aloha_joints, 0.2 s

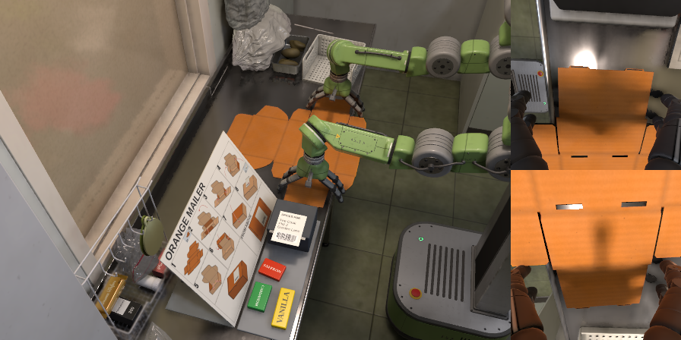R joints 1 -1 67 24 33 -109 35, 558 -214 803, 2 -4 -100, 100 -2 2, 126, tips 18 -94 133, 18 94 134, -18 95 133, -18 -95 133. L joints -4 1 60 33 35 -113 -138, 558 174 801, 1 3 -100, 100 2 2, 126, tips 18 94 133, 18 -95 133, -18 -95 133, -18 92 135. Torso joints 705. Base. Camera 389 1117 1998, 23 -62 -75, -96 -29 -5
[-0.067, 0.014, 1.039, 0.577, 0.615, -1.975, -2.408, 1.00, 0.018, 0.094, 0.133, 0.018, -0.095, 0.133, -0.018, -0.095, 0.133, -0.018, 0.092, 0.135, 0.014, -0.020, 1.175, 0.425, 0.571, -1.894, 0.615, 1.00, 0.018, -0.094, 0.133, 0.018, 0.094, 0.134, -0.018, 0.095, 0.133, -0.018, -0.095, 0.133, 0.705, 0.000, 0.000, 0.000]

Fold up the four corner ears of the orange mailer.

[-0.053, 0.148, 1.016, 0.436, 0.708, -2.088, -2.338, 1.00, 0.018, 0.094, 0.133, 0.018, -0.094, 0.133, -0.018, -0.094, 0.133, -0.018, 0.094, 0.133, 0.023, 0.128, 1.126, 0.302, 0.659, -2.019, 0.692, 1.00, 0.018, -0.095, 0.132, 0.018, 0.094, 0.134, -0.018, 0.095, 0.133, -0.018, -0.095, 0.133, 0.703, 0.000, 0.000, 0.000]
